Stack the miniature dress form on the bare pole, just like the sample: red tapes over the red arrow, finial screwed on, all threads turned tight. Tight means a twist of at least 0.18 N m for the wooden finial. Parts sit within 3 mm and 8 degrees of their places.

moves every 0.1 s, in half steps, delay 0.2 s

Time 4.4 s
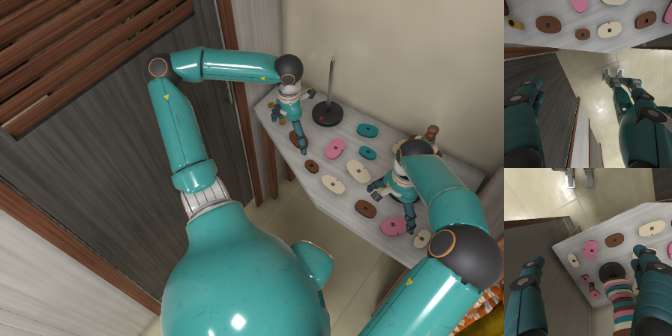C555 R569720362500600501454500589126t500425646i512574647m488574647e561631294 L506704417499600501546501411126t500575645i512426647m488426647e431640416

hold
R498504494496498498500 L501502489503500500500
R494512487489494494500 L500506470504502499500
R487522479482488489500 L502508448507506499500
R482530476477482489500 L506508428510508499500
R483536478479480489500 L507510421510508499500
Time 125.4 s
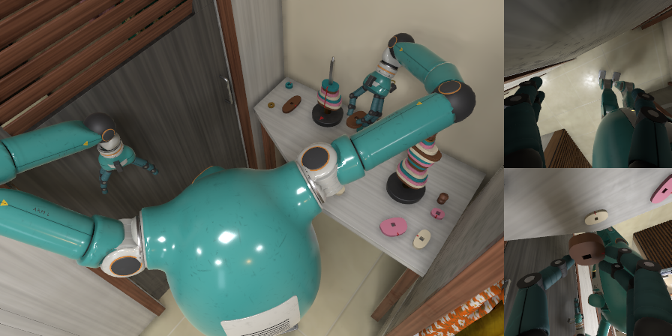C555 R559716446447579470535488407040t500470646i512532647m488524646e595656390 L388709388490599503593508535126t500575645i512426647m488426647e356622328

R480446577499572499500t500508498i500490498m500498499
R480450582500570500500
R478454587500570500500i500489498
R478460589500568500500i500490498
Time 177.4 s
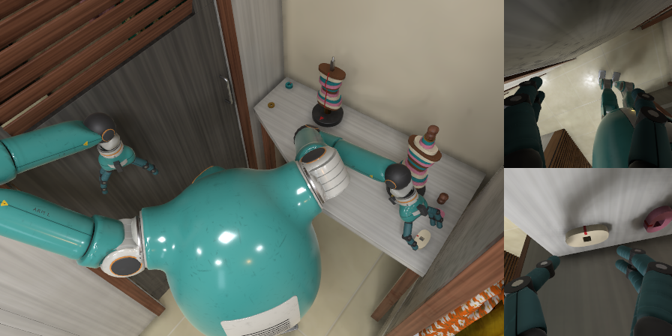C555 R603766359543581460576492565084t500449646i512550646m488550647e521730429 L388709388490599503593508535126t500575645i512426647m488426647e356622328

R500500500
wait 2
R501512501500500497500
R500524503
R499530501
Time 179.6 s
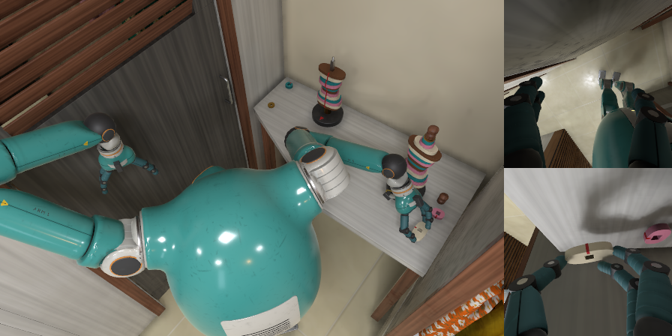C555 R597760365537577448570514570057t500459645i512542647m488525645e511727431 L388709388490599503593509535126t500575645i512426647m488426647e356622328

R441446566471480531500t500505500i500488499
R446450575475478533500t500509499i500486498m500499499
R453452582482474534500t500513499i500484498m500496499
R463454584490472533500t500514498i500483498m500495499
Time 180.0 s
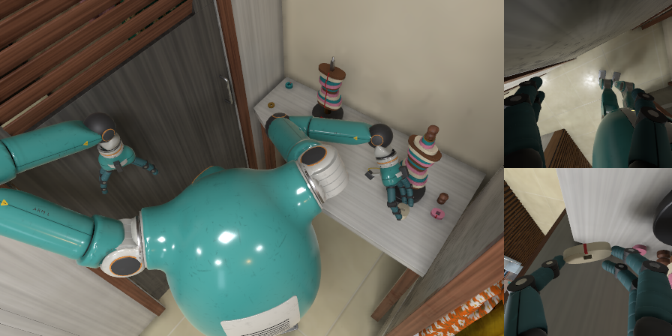C555 R584748379529573438552543574060t500457646i512541647m488529646e495715434 L388709388490599503593509535126t500575645i512426647m488426647e356622328

R468454587494470532500
R475456592503468530500t500512499i500484498m500499500
R482458594511464528500t500509499i500485498m500501500
R487460594518462524500t500507499i500486498m500503500
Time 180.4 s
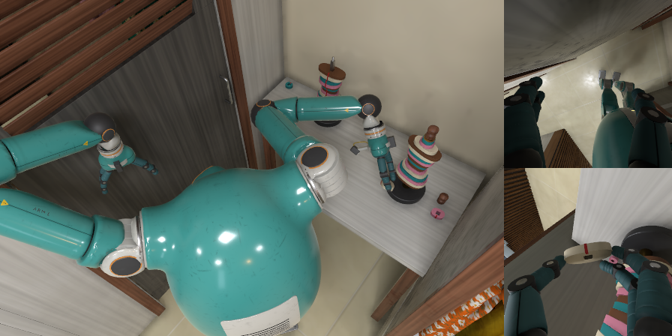C555 R576738398526576441522555580057t500459645i512541647m488525645e487701436 L388709388490599503593509535126t500575645i512426647m488426647e356622328

R489460593524460521500t500506500i500488499m500504501
R488458591530458516500t500506500
R488456589535456509500t500507499i500487498e475418493
R488454586540456502500t500511499i500485498m500498499
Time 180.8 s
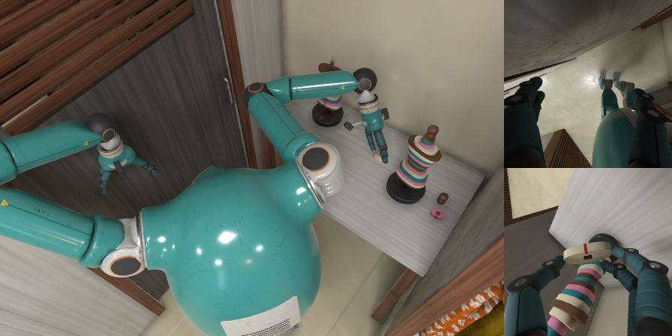C555 R574729419527589463488541590060t500457646i512541647m488528646e483684437 L388709388490599503593509535126t500575645i512426647m488426647e356622328

R488452583543456497500t500512499m500497499
R488450580544458493500i500485498
R485450580544458490500
R485448580545462484500t500510499i500485498m500500501
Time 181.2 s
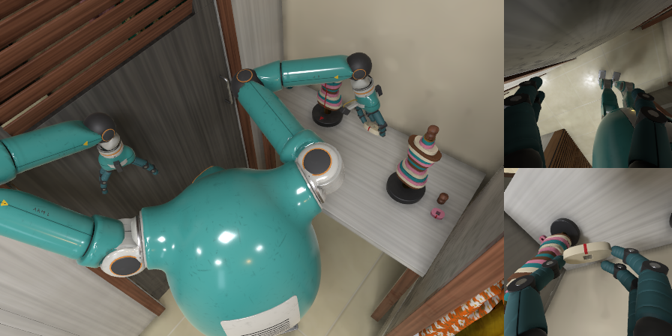C555 R571719438534594502459513590058t500458646i512541647m488526645e477670433 L388709388490599503593509535126t500575645i512426647m488426647e356622328

R483446580543466483500t500509499i500486498m500501500
R478448581535474485500t500508499m500502500
R474452585525482489500i500487498e473494476
R465456590513492494500t500507499e476494479
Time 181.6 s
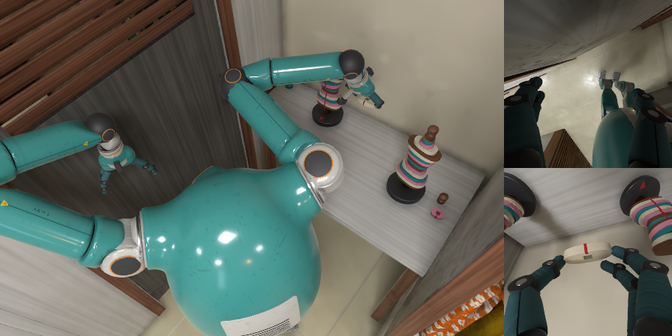C555 R567707456539584538438493578059t500458646i512541647m488527646e470665428 L388709388490599503593509535126t500575645i512426647m488426647e356622328

R461460591506498498500t500509499i500486498e483496483
R455466591t500511499m500499500
R452468591t500512499i500485498m500498500
R449476591
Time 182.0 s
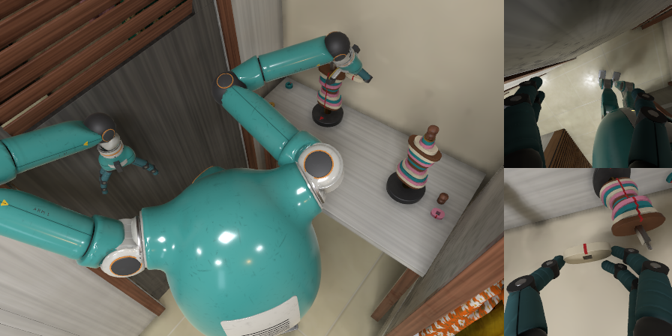C555 R559698475540580545435491575060t500457645i512541647m488528646e467665424 L388709388490599503593509535126t500575645i512426647m488426647e356622328

R450478588
R461484570t500510499
R475492547t500509499i500486498m500501500e505496503
R489498521i500487498m500502500
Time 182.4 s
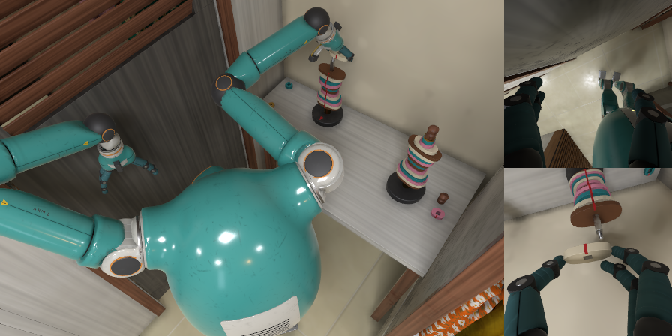C555 R548694493540580544435491575058t500458645i512541647m488526645e467666425 L388709388490599503593509535126t500575645i512426647m488426647e356622328

R495498507t500508500i500487499
hold
Rt500509499
Rt500511499i500485498m500498500
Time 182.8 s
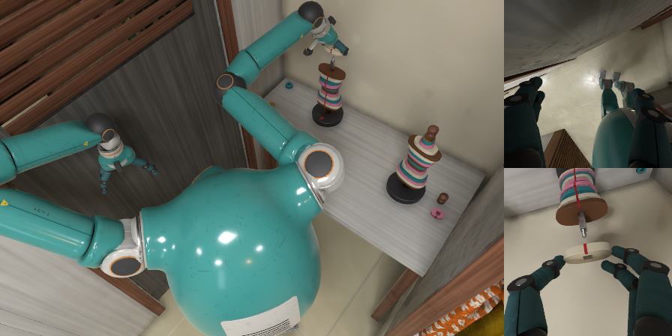C555 R547694496540580545435491575060t500458646i512541647m488528646e467666425 L388709388490599503593509535126t500575645i512426647m488426647e356622328

Rt500513499i500484498m500497500
Rt500512499
Rt500511499m500499500
R500502500t500509499i500486498m500502500
R500510500t500507499i500487498
R501520499500500497500m500503500
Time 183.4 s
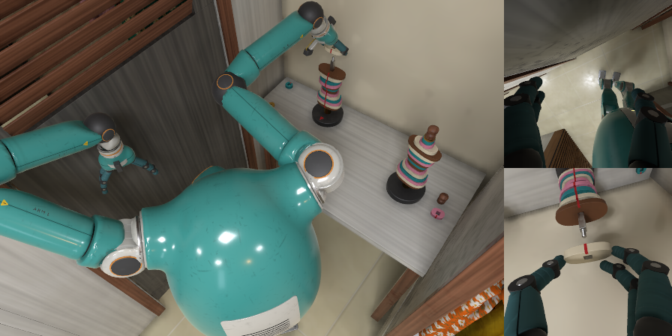C555 R547694496540580545435491575058t500458646i512541647m488525645e467666425 L388709388490599503593509535126t500575645i512426647m488426647e356622328

R501528499t500507500
R500532500501500499500t500509499i500487498m500500501
R500528500t500512499i500485498m500498500
R500522500t500514498i500484498m500496499
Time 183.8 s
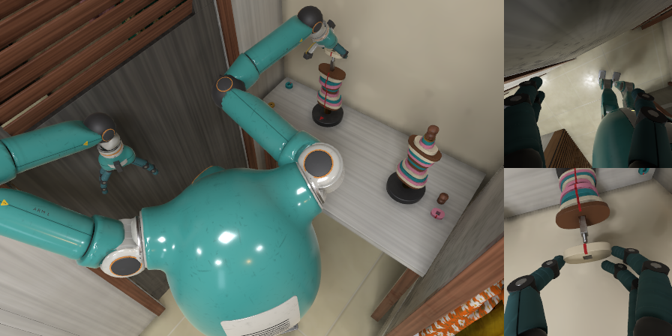C555 R547698496541580545434491575060t500457646i512541647m488528646e466670424 L388709388490599503593508535126t500575645i512426647m488426647e356622328

R500518500m500497499
R500520500t500511499i500485498m500499500
R500520500t500509499i500486498m500502500
R500520500t500508500i500487499m500503501
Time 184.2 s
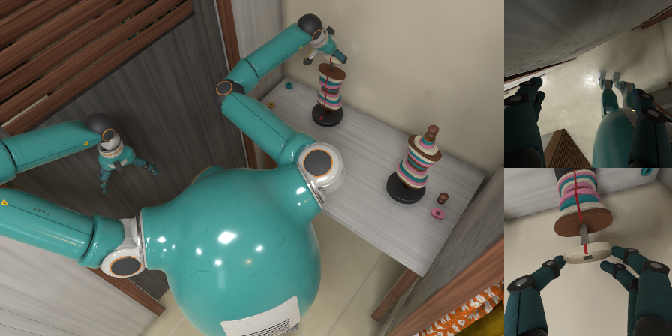C555 R547703496541579545434491575058t500458645i512541647m488525645e466672424 L388709388490599503593508535126t500575645i512426647m488426647e356622328

R500528500t500507500
R500538500t500507500
R500536500t500509500i500486499e496514498
R500526500t500511499i500486498m500499499
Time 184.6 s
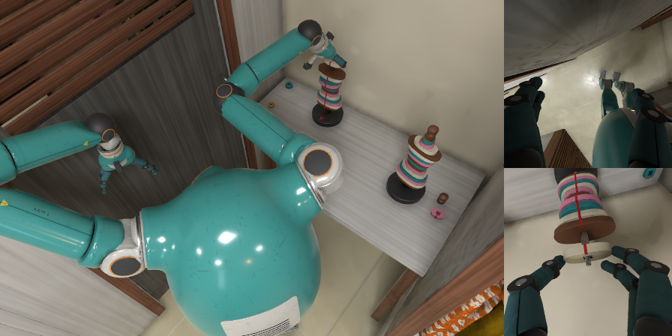C555 R547709496541579545434491575060t500457646i512541647m488527646e465676424 L388709387490599503593508535126t500575645i512426647m488426647e356622328

R500518500i500485498m500498499
R501512501
Rt500511499
R500504500
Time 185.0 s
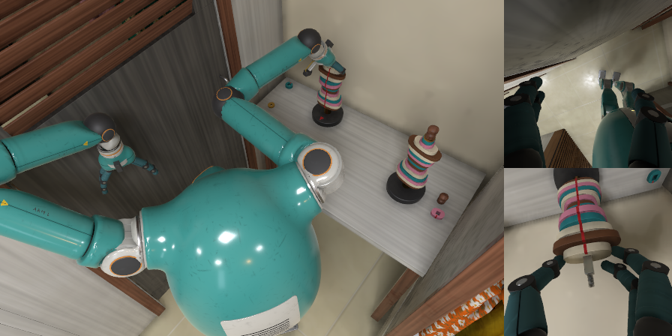C555 R547714496541579545434491575059t500458646i512541647m488526645e465678424 L388709388490599503593508535126t500575645i512426647m488426647e356622328

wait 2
R501502501t500505499i500493499
Rt500499500i500499500
Rt500498500i500501500m500502500
R500498500t500497500i500503500m500503500
R498490494t500496500i500504500m500505500
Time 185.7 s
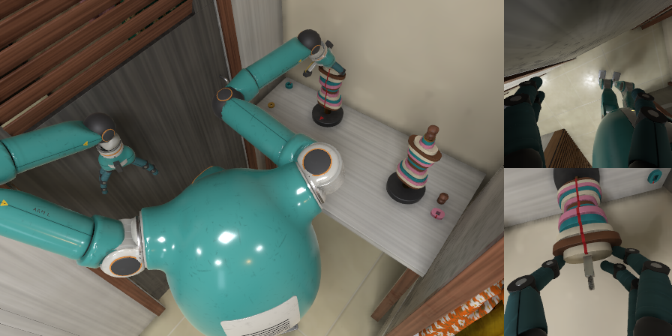C555 R547714496541579545434491575061t500456646i512542647m488526645e465678424 L388709388490599503593509535126t500575645i512426647m488426647e356622328

R494482484t500492500i500508500m500513501
R493476468i500508500m500520501
R496480450t500505500i500495500m500503501
R503496425t500514500i500488500
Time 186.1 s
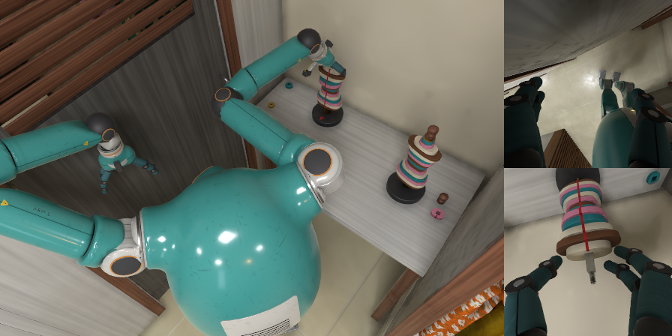C555 R546711492541579545434491575076t500450646i512549647m488538646e463676422 L388709388490599503593509535126t500575645i512426647m488426647e356622328

R511516407i500488500m500495500e472504469
R517532402t500501500i500499500e478510472
R524542404t500506499i500495499m500493499e487520482
R532554413t500503500i500496500m500498500e497532497
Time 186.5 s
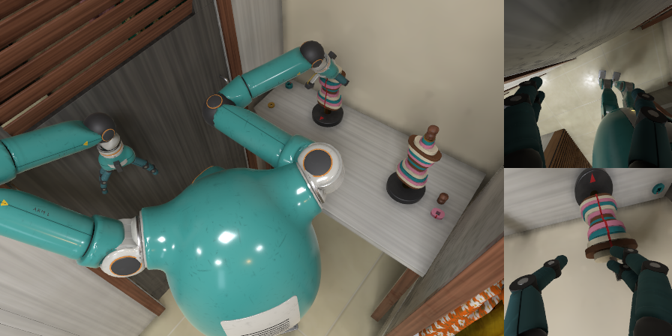C555 R548713474541579546434490575059t500461646i512539647m488536646e458677416 L388709388490599503593509535126t500575645i512426647m488426647e356622328

R540558422499500501500t500508499i500494500m500495500e512532513
R546550419490502509500t500517496i500487498m500489498e535510539
R549538414479504519500t500499500i500499500m500501500e559484563
R548532409472506525500t500496501e579470577
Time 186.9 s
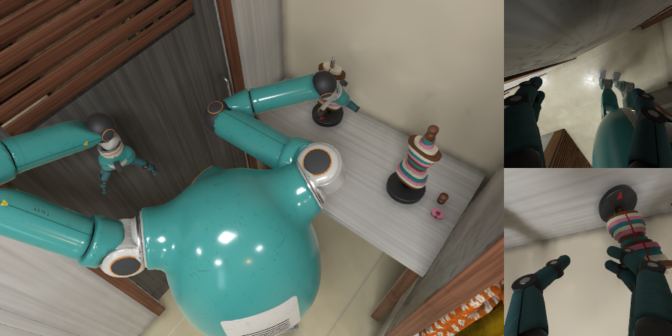C555 R556724456539581543435491575046t500469645i512533646m488531646e460682419 L388709388490599503593508535126t500575645i512426647m488426647e356622328

R548526409471508528500e593466578
R548522409471508528500e604470571
R548520409472508525500e608480561
R548520406473510521500e609492553
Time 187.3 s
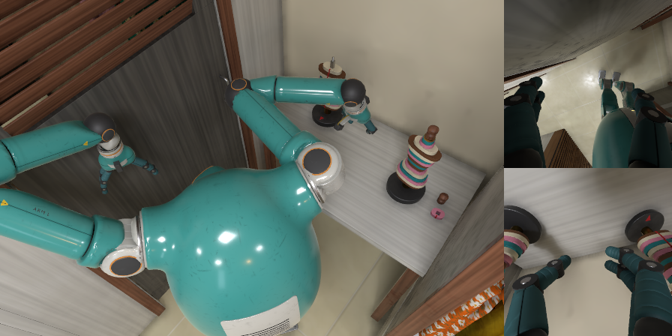C555 R566730436523594524440494580051t500465646i512534646m488533646e479676435 L388709388490599503593508535126t500575645i512426647m488426647e356622328

R547520405476510518500e609502545
R547520405481510514500e610508533
R547520405485510508500
R547522405490510504500
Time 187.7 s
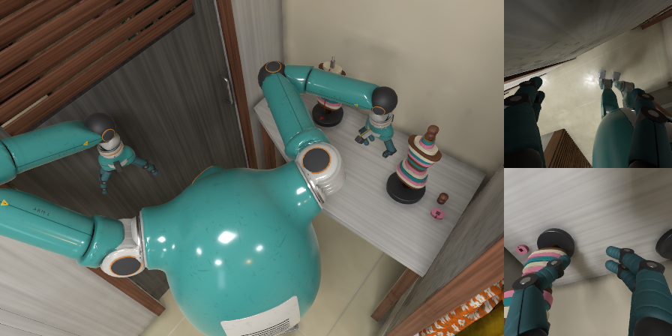C555 R576735415510599506446500584052t500465646i512534646m488534646e503676445 L388709388490599503593508535126t500575645i512426647m488426647e356622328

R545520409494510500500
R538516429499508496500
R528514451502506493500
R522512462503504495500e553526496
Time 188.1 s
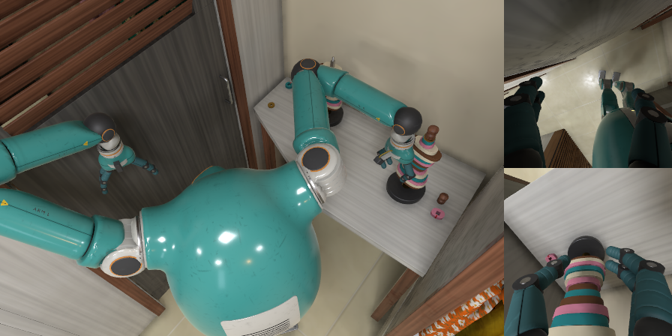C555 R586739397510599502452503588052t500465646i512534646m488534646e525679447 L388709388490599503593508535126t500575645i512426647m488426647e356622328

R522512462503504495500e552580489
R526512460505504493500e554648471
R532516458508504491500e562666450
R537520454509504489500e567638437
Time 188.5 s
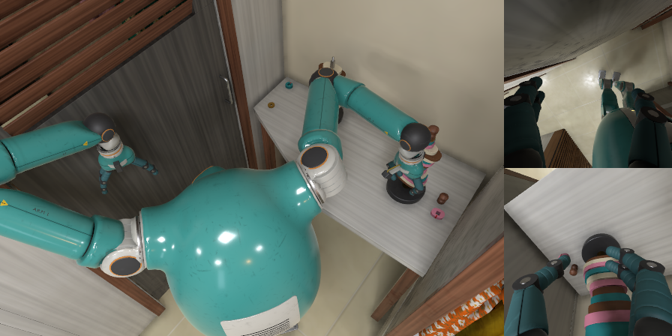C555 R591742389514599504455503589052t500465646i512534646m488534646e536696444 L388709388490599503593508535126t500575645i512426647m488426647e356622328

R538522453512504487500e567596437
R552530453517506483500e567558446
R568542456523506477500e565532453
R576552480526506475500e546510470
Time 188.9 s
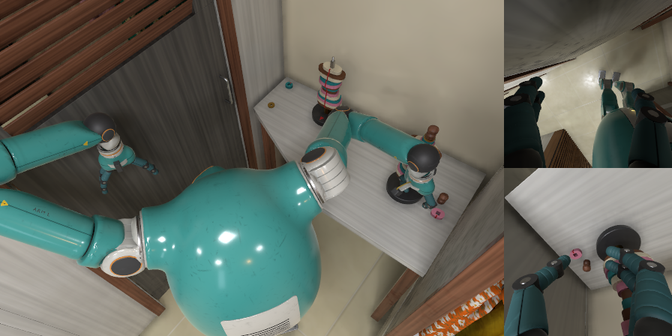C555 R600747379524596512459499591052t500465646i512534646m488534646e551719431 L388709388490599503593508535126t500575645i512426647m488426647e356622328

R578556506527506473500
R567558518524504476500e503516489
R553556520521504479500e488538481
R532546515514502485500e480540483
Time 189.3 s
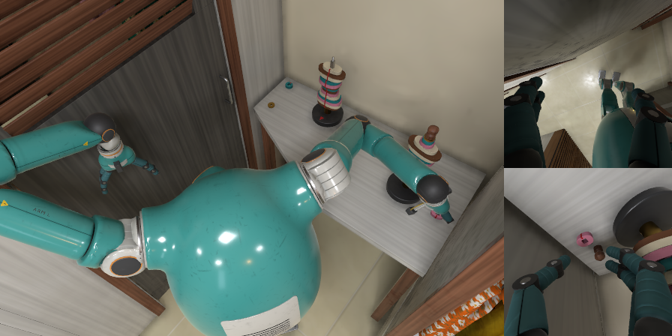C555 R617759379542586529461488591052t500465646i512534646m488534646e558721426 L388709388490599503593508535126t500575645i512426647m488426647e356622328

R514532506509502492500e482530486
R504518502504502496500e485522489
R501508501e488518492
Re493512495
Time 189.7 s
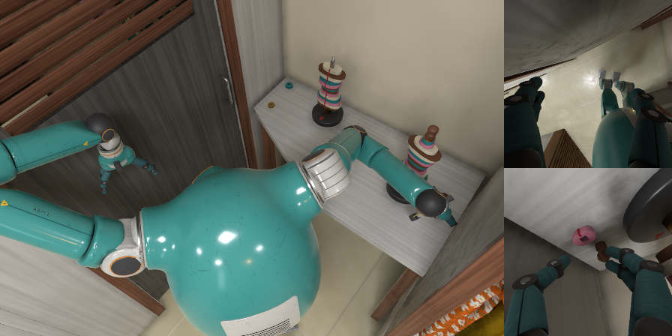C555 R621766380548581535461484591052t500465646i512534646m488534646e554728423 L388709388490599503593508535126t500575645i512426647m488426647e356622328

hold
R500500500
hold
R500502500t500499500m500501500
R500512500501498499500e489514491
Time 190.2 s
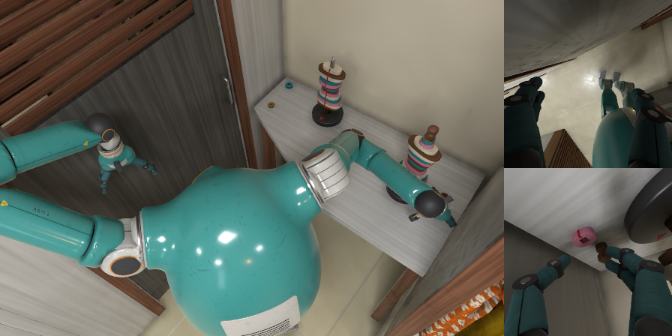C555 R621766380548581535462484591052t500465646i512534646m488534646e553730422 L388709388490599503593508535126t500575645i512426647m488426647e356622328

R501524501e478532482
R501530501e472540477
R501532501t500503500i500497500m500497500e472540477
R500524500t500512500i500488500m500489500e477530480
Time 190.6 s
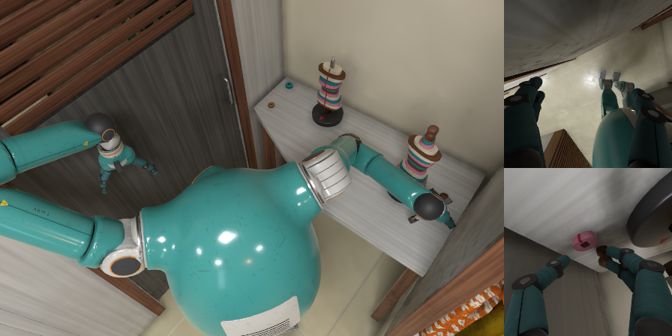C555 R622770381548580535461484590053t500464646i512534646m488535646e550735419 L388709388490599503593509535126t500575645i512426647m488426647e356622329

R500516500t500512500m500488500e483522483
R500510500t500502500i500499500m500499500e485516486
Rt500507498i500495499m500495499e488514487
R500508500t500515495i500488496m500491497
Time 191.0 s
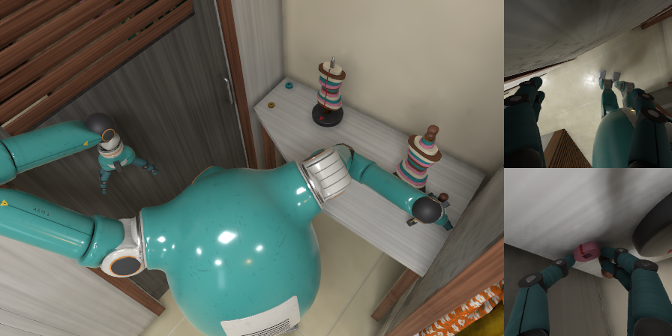C555 R622774380549580535461484591036t500473646i512527647m488525646e546741415 L388709388490599503593508535126t500575645i512426647m488426647e356622328

Rt500521492i500482495m500484495
Rm500488496
R497502503t500518494i500479494m500491498
R499486501493500501500i500477494e489508497
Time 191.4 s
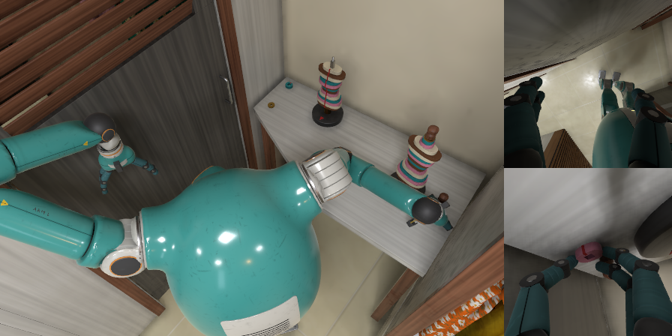C555 R622774380549580535461484591026t500478644i512528646m488514642e545742414 L388709388490599503593508535126t500575645i512426647m488426647e356622328

R497466500484504501500e479516489
R493442493474508501500t500510497i500479495m500502502e474526477
R489424488467510500500t500503499i500486497m500508503e484518482
R485410484460512501500t500501500i500488498m500509503e500496506
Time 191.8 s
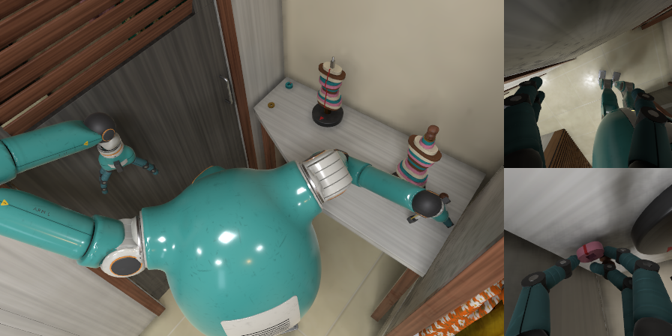C555 R621767379549584525464494593023t500479644i512530647m488510642e541745412 L388709388490599503593509535126t500575645i512426647m488426647e356622328

R481402479455514500500t500503500i500486497e509486516
R479398476455514500500t500507498i500486496m500502500e514478522
R479398473456514499500t500511497i500486496m500498499e517460541
R476398470460512498500t500513496i500486496m500497499e518446551
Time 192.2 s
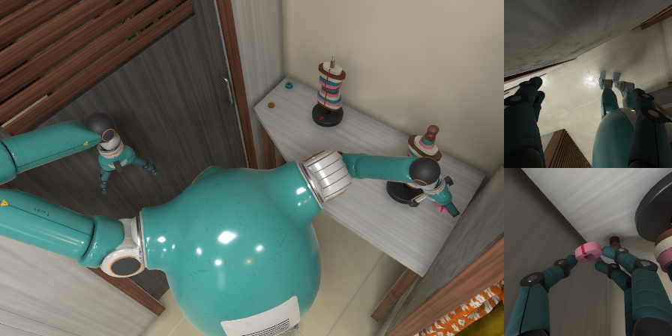C555 R617747374550586493472524593030t500475645i512527647m488518645e542743414 L388709388490599503593509535126t500575645i512426647m488426647e356622328

R476400470463512498500t500514495i500484496m500496499e517440555
R473400479470510500500t500514495i500483495e517434552
R468398488477508499500i500482495m500497499e514430549
R464400505485506498500t500512496m500498500e501422552
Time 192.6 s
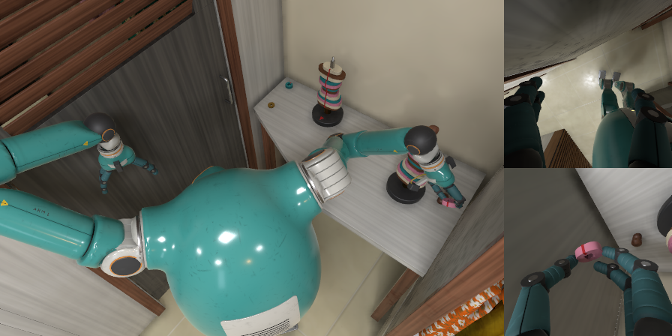C555 R612725368550580467480548586027t500477645i512528647m488515644e546731425 L388709388490599503593509535126t500575645i512426647m488426647e356622328

R462406523i500483496m500499500e482408561
R462412545501502499500t500511497i500484496m500500501e462396563
R461420559510500499500t500510497m500501500e444394558
R459432571517498501500i500485496m500502500e426392550
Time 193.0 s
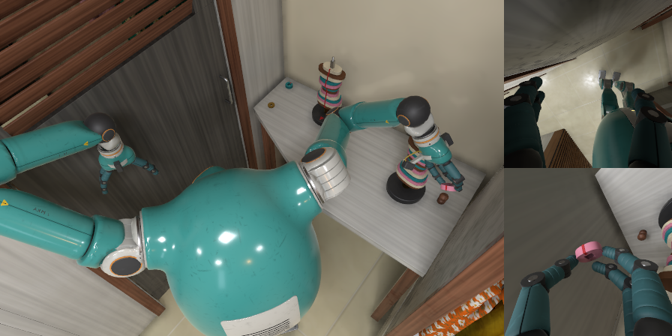C555 R604704372550577461483553583026t500478645i512528647m488513644e543711438 L388709388490599503593509535126t500575645i512426647m488426647e356622328

R461442580524496500500t500509497m500502500e424402538
R464450586531492499500t500508498i500486496m500502501e416402526
R465456590538490501500i500484496e407398516
R464462591543490500500t500507498i500485496m500502501e408404505
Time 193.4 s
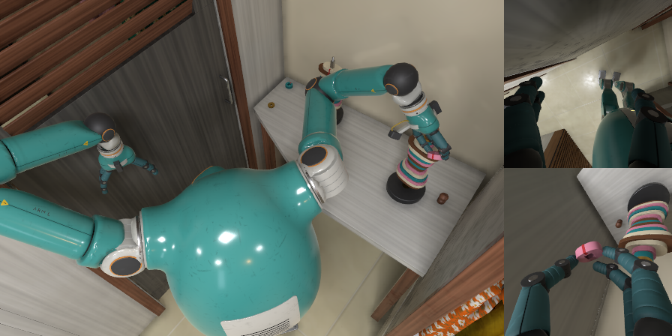C555 R596691389551583477480538590027t500477645i512528647m488515644e526689446 L388709388490599503593509535126t500575645i512426647m488426647e356622329

R465466593545490500500t500504499i500488497m500504501e418428495
R466472594545488500500t500503499i500490497m500504501e417434488
R466472594547488498500i500489497e420442480
R463476597540488499500t500505499i500490498e429480483
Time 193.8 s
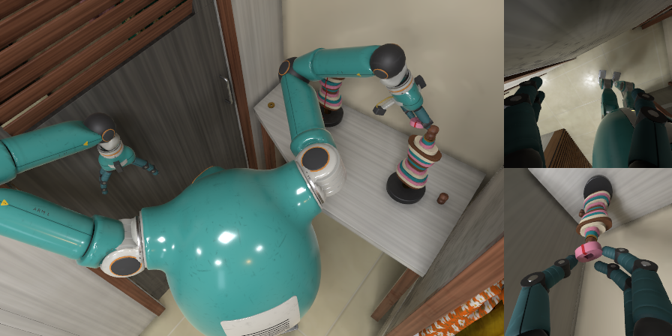C555 R588683410552585508473507596030t500476645i512527647m488518645e507671445 L388709388490599503593509535126t500575645i512426647m488426647e356622328

R463476597531492499500t500507499i500490498m500499500e439504482
R462480598518496500500t500509498i500489498e426506475
R460484600e428514473
R459486601t500507498
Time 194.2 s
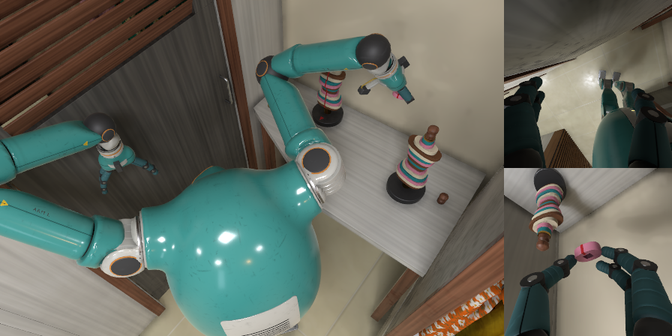C555 R580678431551580530468486593030t500475646i512527647m488519645e492670441 L388709388490599503593509535126t500575645i512426647m488426647e356622328

R457490600t500506498i500489497m500501500
R456498601
R452502599
R449512596t500508498i500489497m500499500
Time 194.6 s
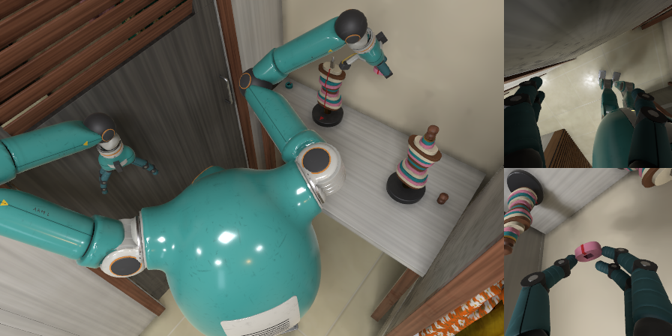C555 R570676453551580530468486594030t500475646i512527647m488519645e482676437 L388709388490599503593509535126t500575645i512426647m488426647e356622328

R449520593
R448528592t500507499i500490498m500499500
R448532592m500501500
R451536589t500507498i500489497m500500499
